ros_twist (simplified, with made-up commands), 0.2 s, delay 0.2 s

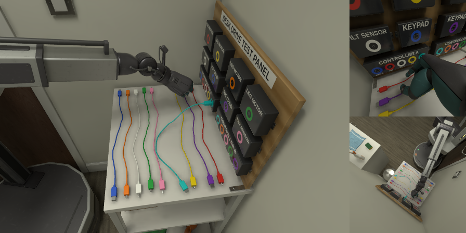R 748 417 98, 18 63 -75, 93 -36 -8, 10, tips 14 27 122, 15 68 123, 6 36 87, -8 31 78, -18 32 70. Base. Camera 778 -288 644, -7 69 -72, 99 13 2

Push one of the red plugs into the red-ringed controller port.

twist: {linear: {x: 0.030, y: 0.096, z: -0.081}, angular: {x: 0.01, y: -0.07, z: 0.67}}
gripper: {position: 0.009}
thumb: {thumb_x: 0.000, thumb_y: 0.000, thumb_z: 0.000}
index: {index_x: 0.000, index_y: 0.000, index_z: 0.000}
middle: {middle_x: 0.000, middle_y: 0.000, middle_z: 0.000}
ring: {ring_x: 0.000, ring_y: 0.000, ring_z: 0.000}
little: {little_x: 0.000, little_y: 0.000, little_z: 0.000}
cmd_vel: {linear: {x: 0.000, y: 0.000}, angular: {z: 0.00}}
